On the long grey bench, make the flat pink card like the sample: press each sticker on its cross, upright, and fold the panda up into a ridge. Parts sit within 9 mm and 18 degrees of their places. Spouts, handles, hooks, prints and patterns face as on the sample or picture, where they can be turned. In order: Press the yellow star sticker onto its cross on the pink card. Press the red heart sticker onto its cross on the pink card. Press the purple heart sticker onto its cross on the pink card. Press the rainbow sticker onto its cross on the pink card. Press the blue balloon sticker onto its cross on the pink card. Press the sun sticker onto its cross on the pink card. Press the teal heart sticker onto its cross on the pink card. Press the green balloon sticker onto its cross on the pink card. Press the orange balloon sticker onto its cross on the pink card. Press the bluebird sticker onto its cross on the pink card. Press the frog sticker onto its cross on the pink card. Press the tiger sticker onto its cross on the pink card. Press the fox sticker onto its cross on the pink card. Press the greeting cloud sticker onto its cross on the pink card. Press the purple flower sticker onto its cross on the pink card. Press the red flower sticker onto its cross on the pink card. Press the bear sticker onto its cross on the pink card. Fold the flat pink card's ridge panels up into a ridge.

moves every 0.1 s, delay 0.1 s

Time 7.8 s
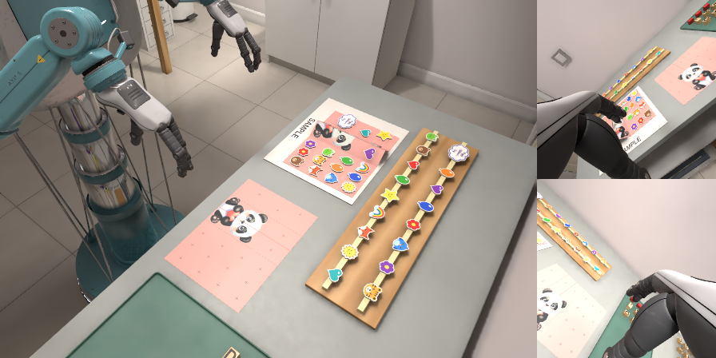C546 R454621380500600500582500443096t515488623i521606624m504606625e373608376 L480635478500600500418500557096t515512623i521394624m504394625e426615550

hold
B500501498
B499503492
B497506484
B496509476
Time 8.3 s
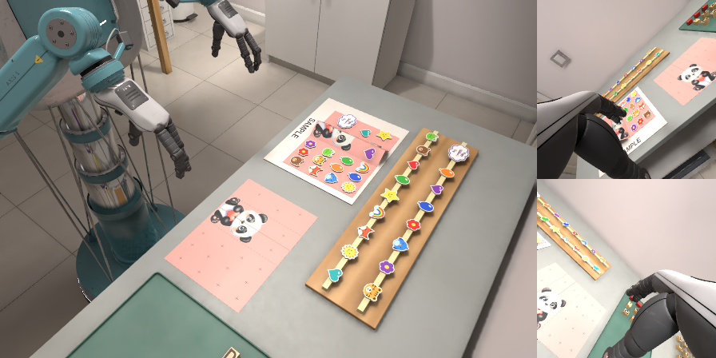C546 R453621379500600500581500442096t515488623i521606624m504606625e372608376 L480635477500600500419500558096t515512623i521394624m504394625e427615550

B495512469
B494515462
B494517455
B493520449
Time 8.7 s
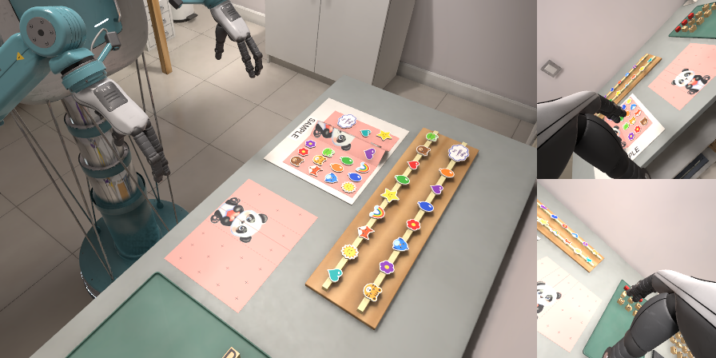C546 R445621378500600500575500434096t515488623i521606624m504606625e365608383 L482635472500600500425500566096t515512623i521394624m504394625e436615551

B492522443
B491524438
B491526433
B490528429
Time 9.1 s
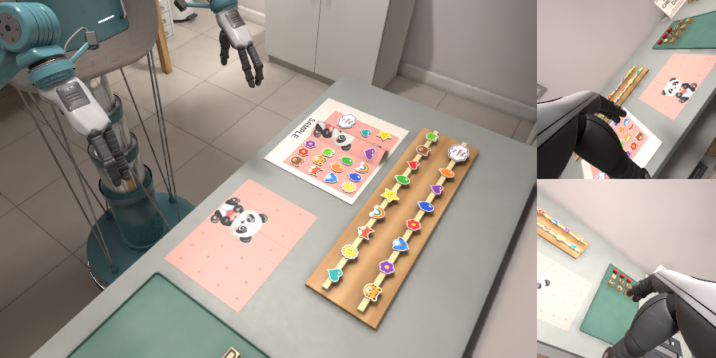C546 R430620377500600500562500421096t515488623i521606624m504606625e353609396 L484635464500600500439500579096t515512623i521394624m504394625e452615549

B490529426
B490530423
B489531421
B489532420
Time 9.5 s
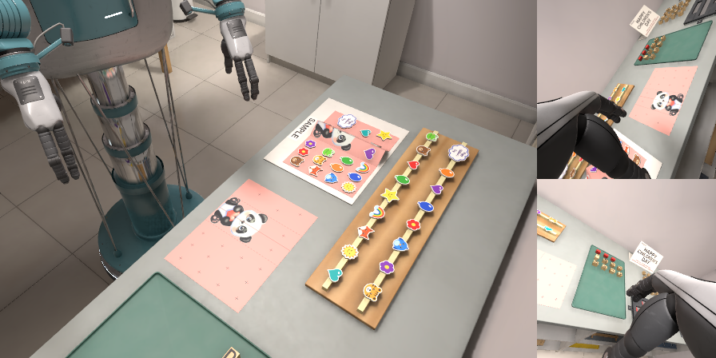C546 R411620381500600500541500409096t515488623i521606624m504606625e341609417 L484635452500600500459500591096t515512623i521394624m504394625e473615543

B489532420
B490531420
B490530421
B490530423
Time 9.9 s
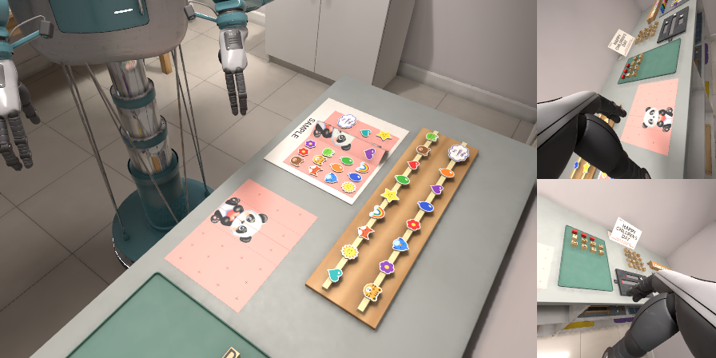C546 R393620390500600500517500402096t515488623i521606624m504606625e334609442 L481635441500600500483500599096t515512623i521394624m504394625e493615531

B490529425
B490528428
B490526433
B491525438
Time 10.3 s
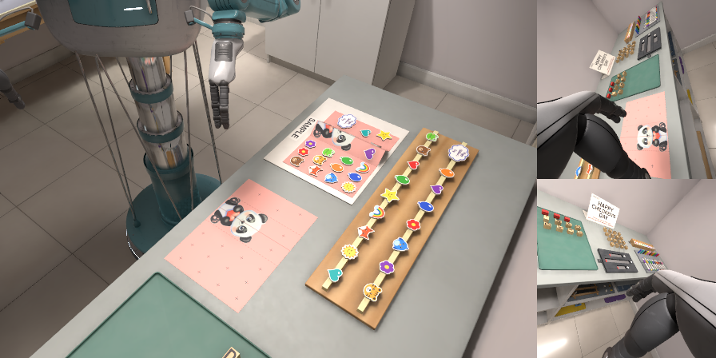C546 R379620401500600500494500400096t515488623i521606624m504606625e333609466 L476635431500600500506500600096t515512623i521394624m504394625e508615515

B492523442
B493520448
B494517455
B494515461
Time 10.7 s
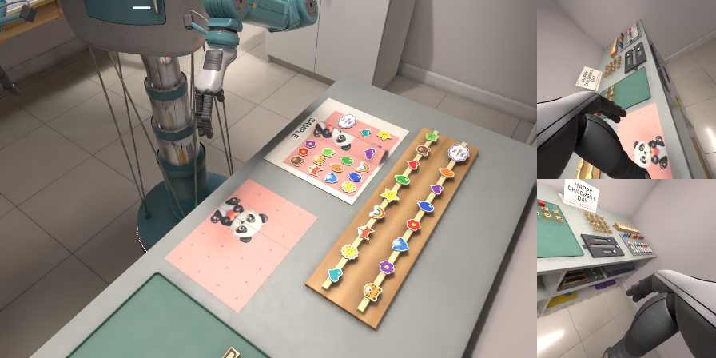C546 R370620412500600500477500403096t515488623i521606624m504606625e336609484 L471635424500600500523500597096t515512623i521394624m504394625e518615501

B495512468
B496509476
B498506483
B499504491
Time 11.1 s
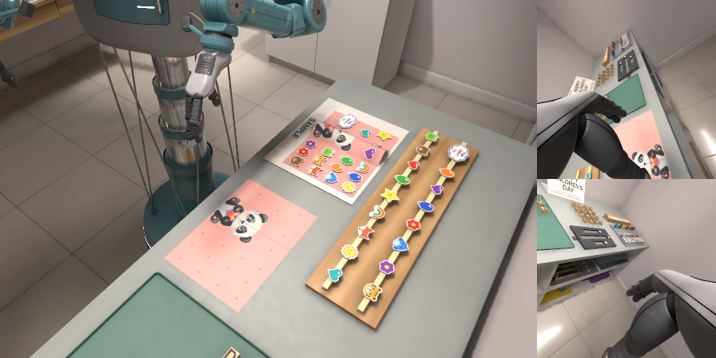C546 R366620418500600500468500405096t515488623i521606624m504606625e340609494 L468635421500600500532500595096t515512623i521394624m504394625e522615493

hold
hold
hold
hold
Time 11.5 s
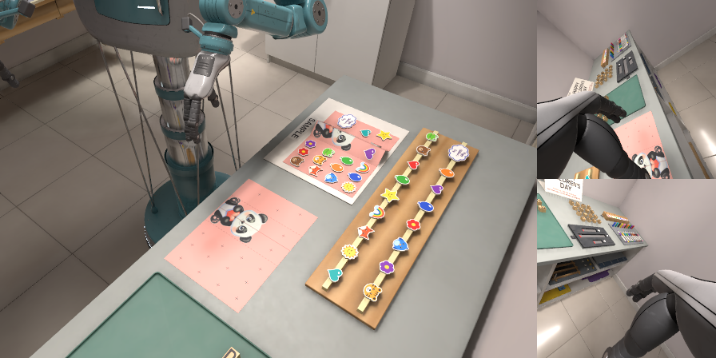C546 R366620418500600500467500405096t515488623i521606624m504606625e340608496 L468635420500600500533500595096t515512623i521394624m504394625e523615491

hold
hold
R500504500e503505500 L500503500e500503500
R500510500e506514501 L500510500e500510500
R500518500e508523500 L500518500e499517500
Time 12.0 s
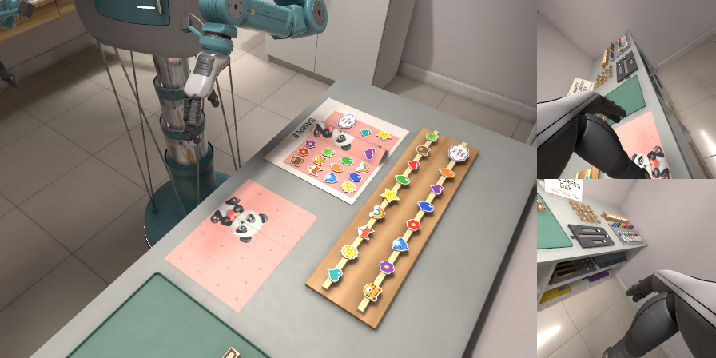C546 R366621418500600500467500405096t515488623i521606624m504606625e341609496 L467636420500600500533500595096t515512623i521394624m504394625e523615491

R500523500e508528501 L500523500e499521501
R500528500e508530503 L500528500e499522503
R500527500e507528502 L500528499e499522502
R500524500e506526500 L500525499501500500500e499522500
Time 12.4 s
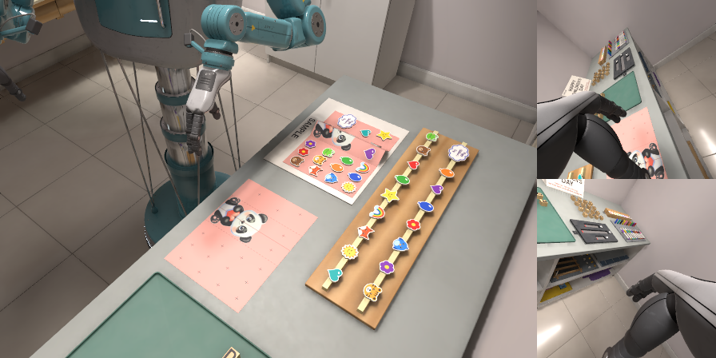C546 R366631418500600500467500405096t515488623i521606624m504606625e344620497 L467646420500600500533500595096t515512623i521394624m504394625e522623492

R500521500e505524499 L500523500e499521498
R500521500e505525499 L500524500501500499500e499521499
R500522500e505525499 L500525500501500499500e499521498
R500521500e505525498 L500524500e500521498
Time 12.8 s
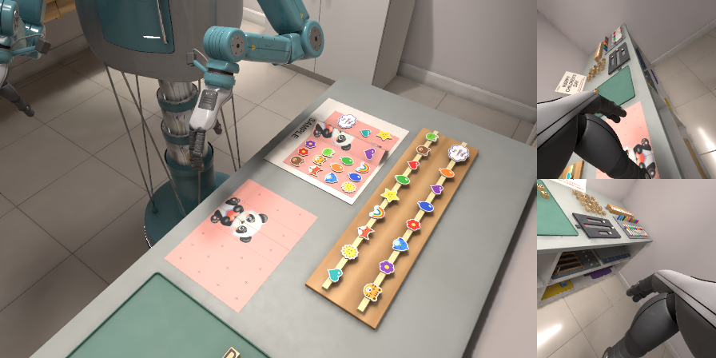C546 R366641418500600500467500405096t515488623i521606624m504606625e346631497 L467656420501600501533498595096t515512623i521394624m504394625e522632492

R500521500e505525498 L500525500502500500500e500521498
R500520500e506525498 L500524500e499521497
R500515500e507524495 L500519499501500499500e499521496
R500508500e508518495 L500511500e500515496
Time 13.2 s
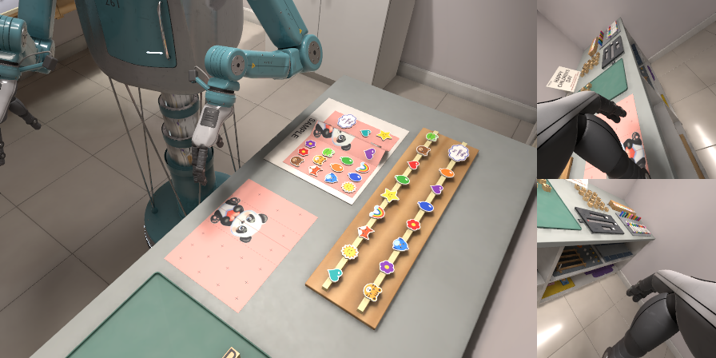C546 R366650418500600500467500405096t515488623i521606624m504606625e348642496 L467667420501600504533496594096t515512623i521394624m504394625e522641492

R500502500e506508498 Le500506498
L500500500
hold
hold
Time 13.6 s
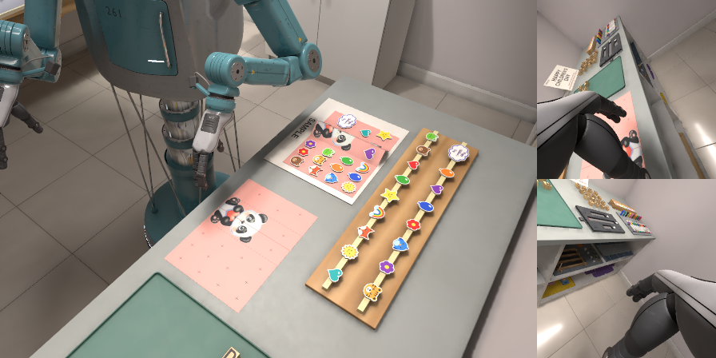C546 R366651418500600500467500405096t515488623i521606624m504606625e351647495 L468669420502600504533496594096t515512623i521394624m504394625e522645490

hold
L510502499500497501500t500498501i500502501m500503500
L523502498500493501500t500492501i500508501m500508500
L541503497500487500500t500489501i500511501m500512500
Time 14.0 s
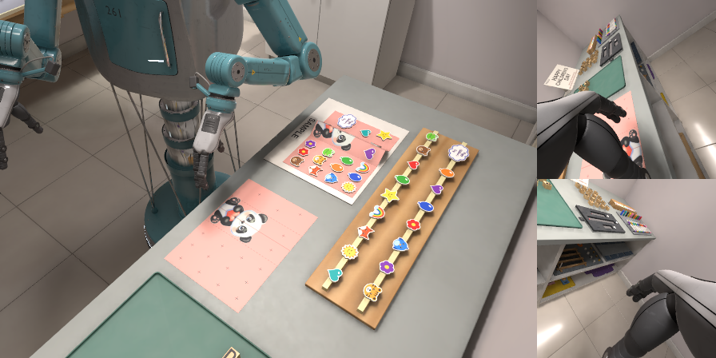C546 R366652418500600500467500405096t515488623i521606624m504606625e351647495 L469670420501600504531496595096t515512623i521395624m504394625e523645492

L555503496500482500500t500488500i500513500m500512500
L563504496499479500500t500488500i500511500m500512500
L567504495499478500500t500488500i500511500m500512500
L568505495499478499500t500486500i500512500m500512500
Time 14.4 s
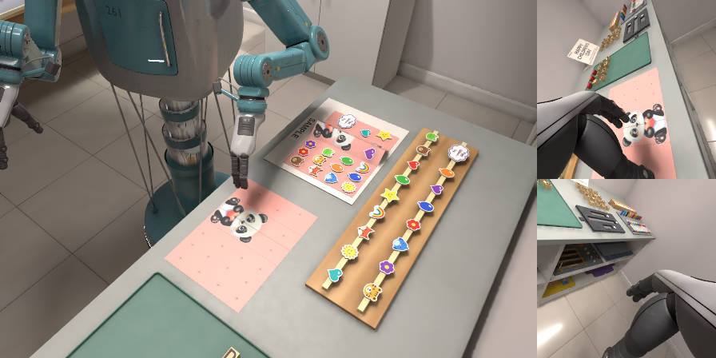C546 R366651418500600500467500405096t515488623i521606624m504606625e351647495 L490671418499600504508496600073t515498624i521410625m504409625e528639502

L568505495499478499500t500488500i500511500m500512500
L568505495499478499500t500493500i500503500m500502500
L568504495499478499500t500501500i500501500m500501500
L568504495500477499500t500502500i500501500m500501500
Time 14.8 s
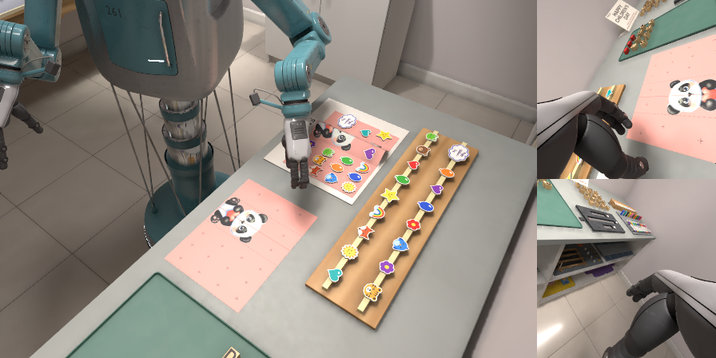C546 R366652418500600500467500405096t515488623i521606624m504606625e351647495 L519673416498600502476498597047t515484624i521422626m504422625e529636509

L568505495499477499500t500492499i500508499m500505499
L568507495499478499500t500498500i500502500m500502500
L566510494499479499500t500495500i500504500m500502500
L562513494500480499500t500502500i500498500
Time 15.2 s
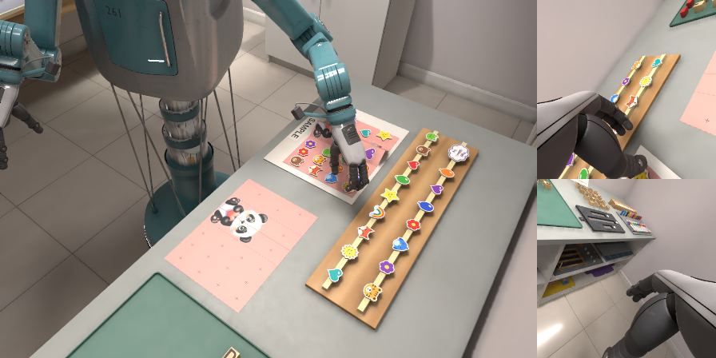C546 R366652418500600500467500405096t515488623i521606624m504606625e351647495 L548675414498600501446498584041t515481624i521426625m504424625e530636506

L554515495500482498500i500499500
L540513496500487498500
L526510498500491499500
L512505498
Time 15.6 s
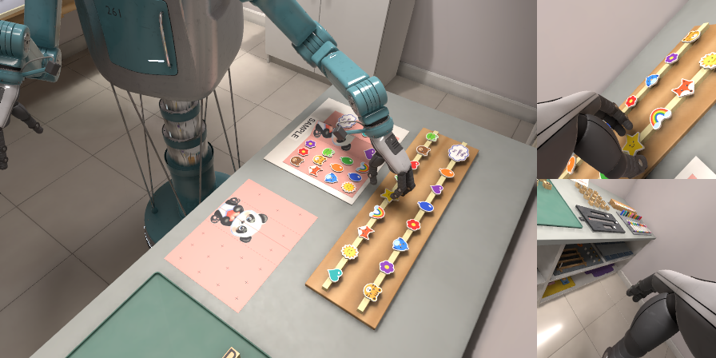C546 R366652418500600500467500405096t515488623i521606624m504606625e351647495 L571680412499600500426499568043t515482624i521425625m504424625e532637498

hold
L500500499500500499500
hold
hold
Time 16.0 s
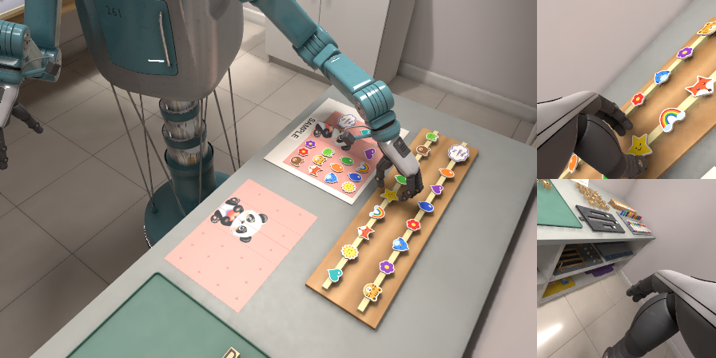C546 R366652418500600500467500405096t515488623i521606624m504606625e351647495 L574681411499600500424499565043t515482624i521425625m504424625e532638496

L500506499
L501512499
L501513499
L501510500
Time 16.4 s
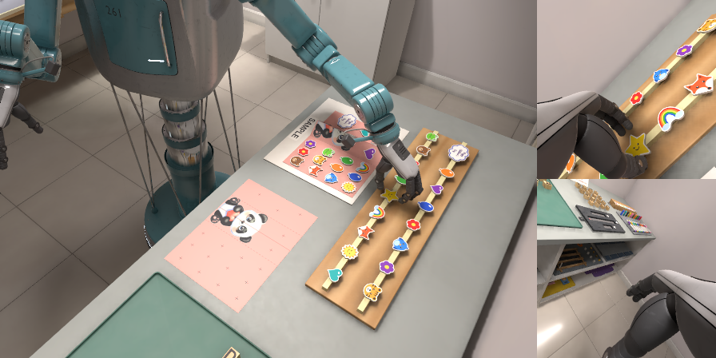C546 R366652418500600500467500405096t515488623i521606624m504606625e351647495 L574684411499600500424500565043t515482624i521425625m504424625e531638496

L500505500
L500502500
hold
hold
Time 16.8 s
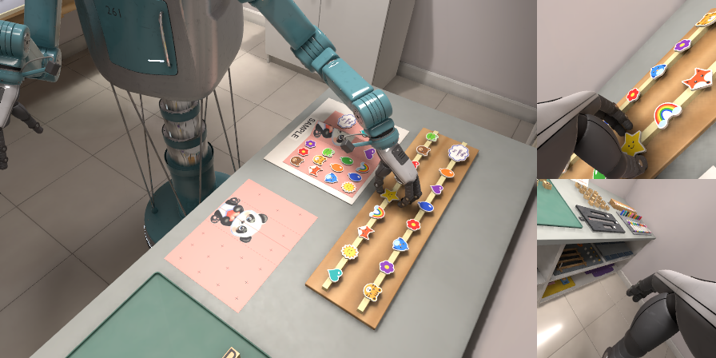C546 R366652418500600500467500405096t515488623i521606624m504606625e351647495 L574687411500600500424500565043t515482624i521425625m504424625e530639495

hold
Lt500495500i500505500m500505500
hold
Li500505500m500505500
Lt500496500i500505500m500505500
Lt500502500i500505500m500505500
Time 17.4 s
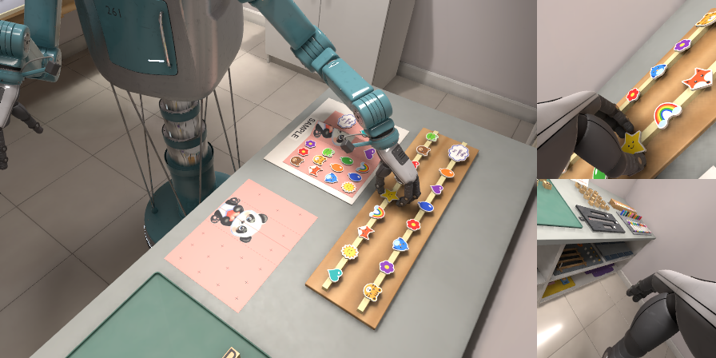C546 R366652418500600500467500405096t515488623i521606624m504606625e351647495 L574687411500600500424500565034t515479624i521429625m504429625e530639495

Li500505500m500505500
Li500505500m500505500
Li500505500m500501500
Li500505500m500499500
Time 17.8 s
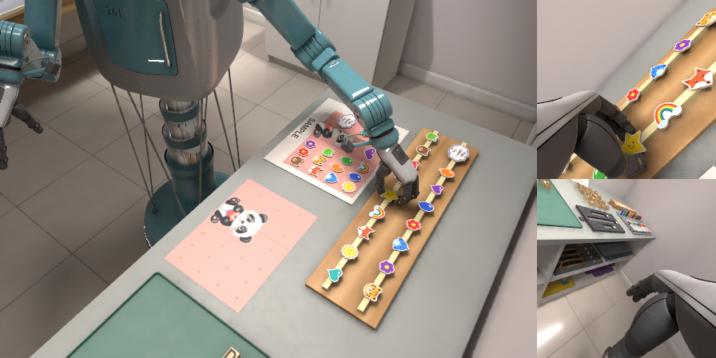C546 R366652418500600500467500405096t515488623i521606624m504606625e351647495 L574687411500600500424500565031t515480624i521435625m504434625e531639495

Lt500496500i500502499m500501499
Lt500494499i500502498m500503499
Li500502499
Lt500496500
hold
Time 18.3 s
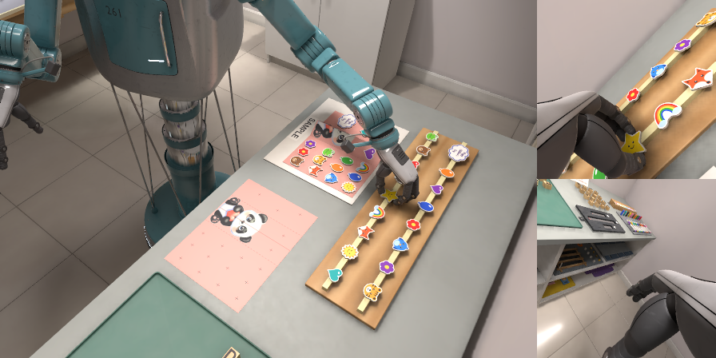C546 R366652418500600500467500405096t515488623i521606624m504606625e351647495 L574687411500600500424500565027t515478624i521437625m504435625e531639495

L500499500i499503499
L500498500
L500496500e504497502
L500493500
L495487499
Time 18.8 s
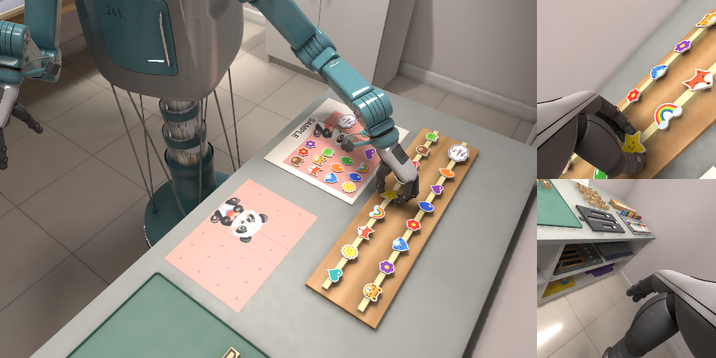C546 R366652418500600500467500405096t515488623i521606624m504606625e351647495 L574686411500600500424500565027t515478625i521437625m504435625e531638496

L487480497
L474479496
L459483493
L449490491
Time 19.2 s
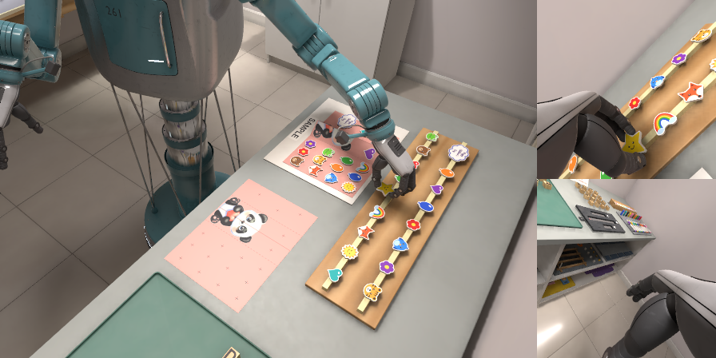C546 R366652418500600500467500405096t515488623i521606624m504606625e351647495 L569679410500600500424500565027t515478625i521437625m504435625e531638496

L444496490i500502500
L442503490t501495499
L442510490i500503500
L445519490i500503499e477513492
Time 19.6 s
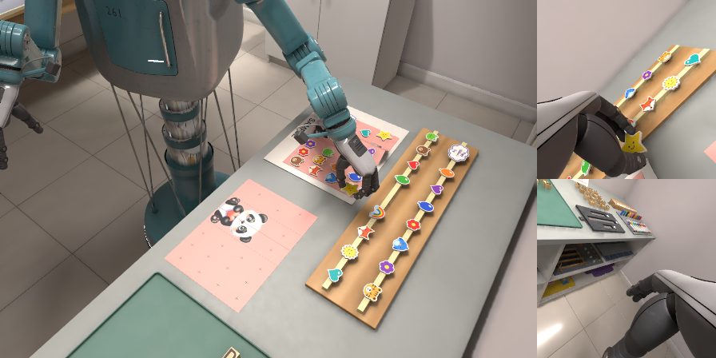C546 R366652418500600500467500405096t515488623i521606624m504606625e351647495 L546677406500600500424500565027t515478625i521437625m504435625e524644494

L449527491e476512494
L459528493
L471523495
L483515497
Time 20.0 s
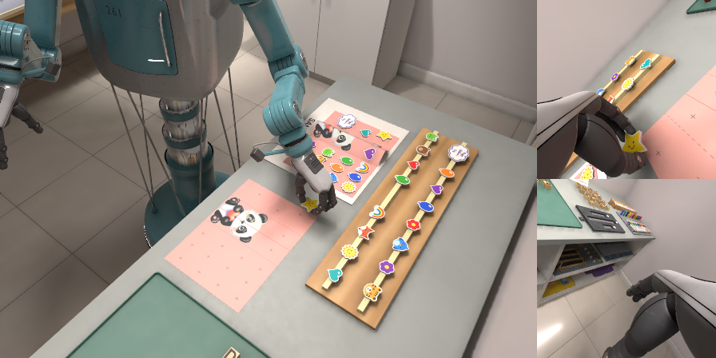C546 R366652418500600500467500405096t515488623i521606624m504606625e351647495 L524686403500600500424500565027t516478624i521437625m504435625e514649491

L493507499t499497500i500502500
L499502500
hold
Lt500496499
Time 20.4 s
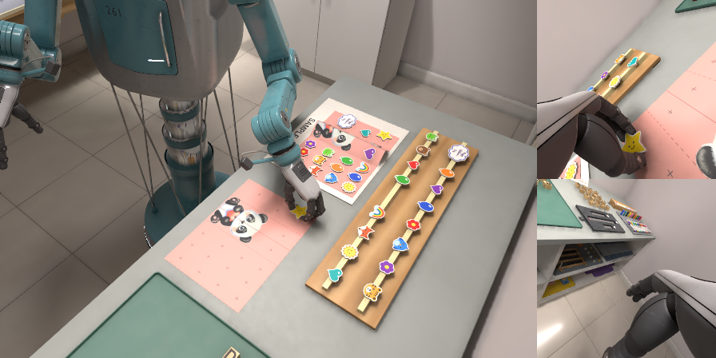C546 R366652418500600500467500405096t515488623i521606624m504606625e351647495 L520690402500600500424500565027t515478625i521437626m504435625e511650491

Lt500497499i500501499m500501500
Lt500499500i500501500
L501500500t500501500i500499500m500499500
Lt500502500i500499500m500499500
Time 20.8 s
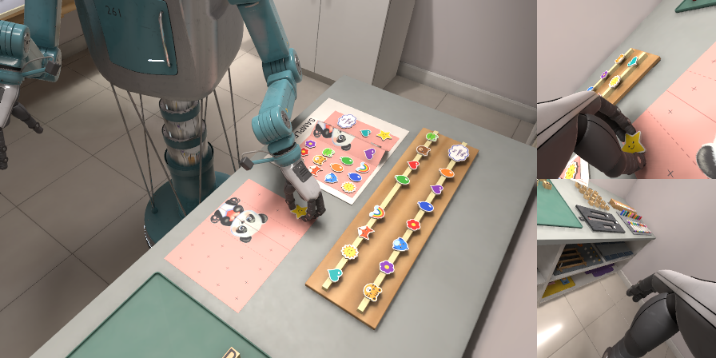C546 R366652418500600500467500405096t515488623i521606624m504606625e351647495 L520690402500600500424500565028t515479624i521437625m504435625e511650491

Lt500502500i500498500m500498500
L499496501t500503500i500497500m500497500
L498493502t500505500i500493500m500493500
L492494507t500502500i500491500
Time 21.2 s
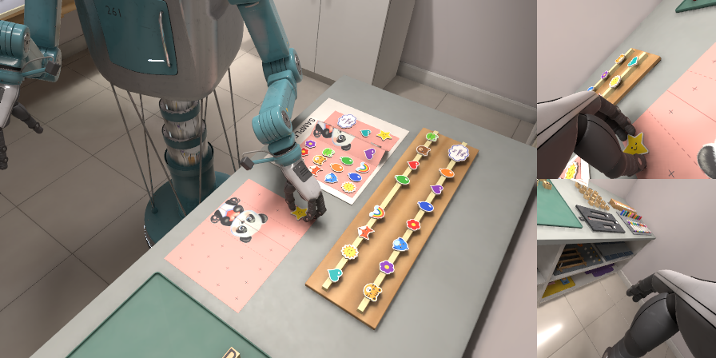C546 R366652418500600500467500405096t515488623i521606624m504606625e351647495 L520690402500600500424500565032t515481625i521435626m504433625e511650491

L488498511t500498500i500493500m500495500
L490502508
L495505503
L498507501
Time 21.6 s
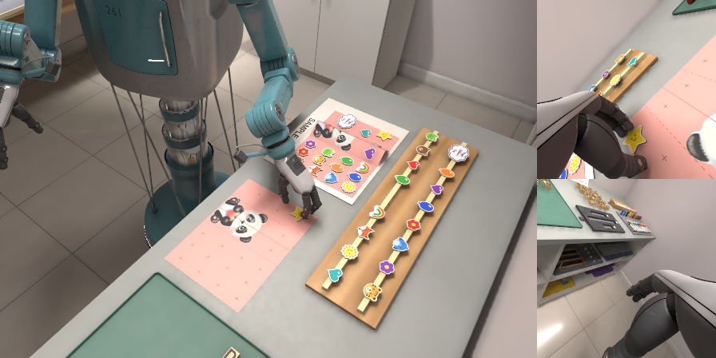C546 R366652418500600500467500405096t515488623i521606624m504606625e351647495 L517688405500600500424500565040t515481625i521426626m504427625e509651493

L500507501t500499500
L500505501
hold
hold
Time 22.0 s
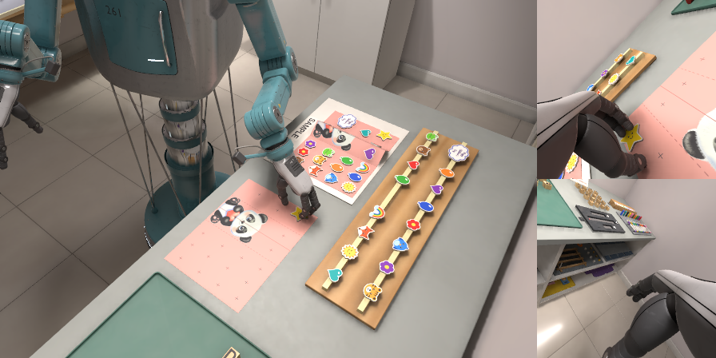C546 R366652418500600500467500405096t515488623i521606624m504606625e351647495 L516690405500600499424501565038t515480625i521427625m504427625e509651494

L500498501t500499500i500501500m500501500
L501489501501499500500
L509476503500497500500
L519469508500495500500e513496499
L534472514500492500500
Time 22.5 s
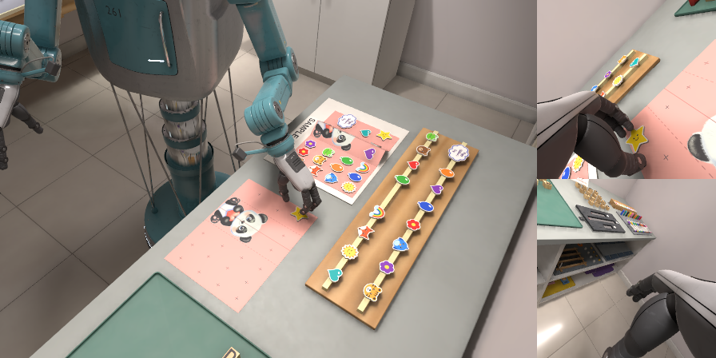C546 R366652418500600500467500405096t515488623i521606624m504606625e351647495 L518685406500600499422500563037t515479625i521427625m504428625e509651494

L547480519501489500500
L554489522501487500500
L557496524500486500500
L558500524500485500500
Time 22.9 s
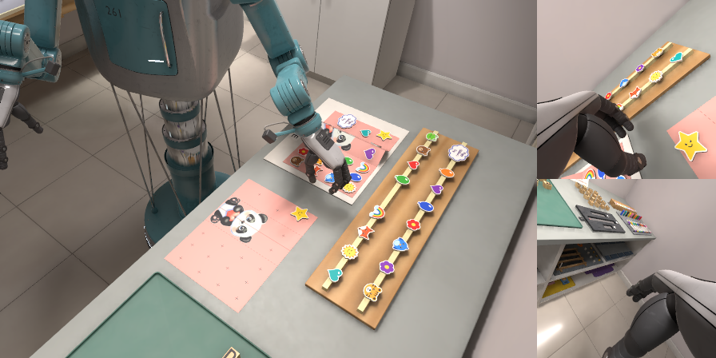C546 R366652418500600500467500405096t515488623i521606624m504606625e351647495 L536676413500600500414500551037t515479625i521427625m504428625e515648497

L558501524500485500500e512492509
L558500524500485499500e513491507
L559500524500485499500
L558503524500486499500
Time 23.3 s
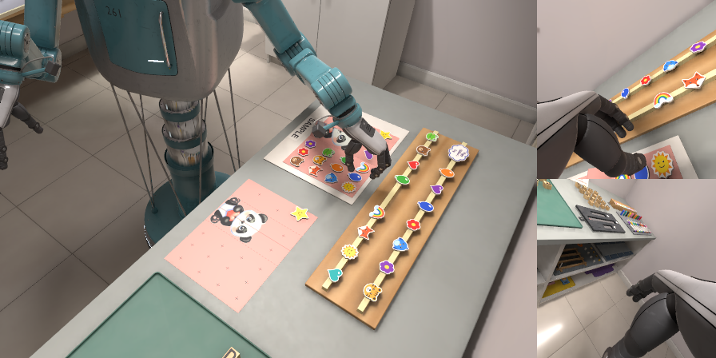C546 R366652418500600500467500405096t515488623i521606624m504606625e351647495 L560676423499600500405500531037t515479625i521427625m504428625e520645501

L557506523500486499500
L553509522500487499500
L546511519500488500500
L534510514500491499500
